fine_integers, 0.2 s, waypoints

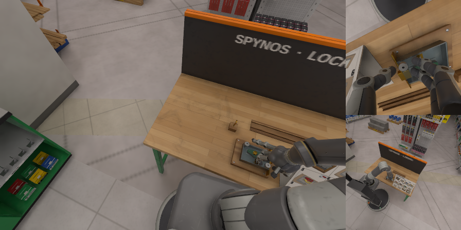R 367 -215 927, 15 -1 -99, 53 85 7, 36, tips 0 -31 175, 30 29 178, 0 29 178, -30 125 157. Base. Head 17 58. Camera 6 176 1735, 51 16 -84, 29 -96 0
36686,-21512,92736,8311,28699,434,3645,0,-3093,17544,3034,2888,17799,0,2882,17802,-3034,12450,15722,0,0,0,2970,10039

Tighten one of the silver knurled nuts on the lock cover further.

36691,-21548,92504,8317,28683,406,2634,0,-2393,17544,3034,2111,17780,0,2082,17802,-3034,12363,15811,0,-1,1,2969,10034
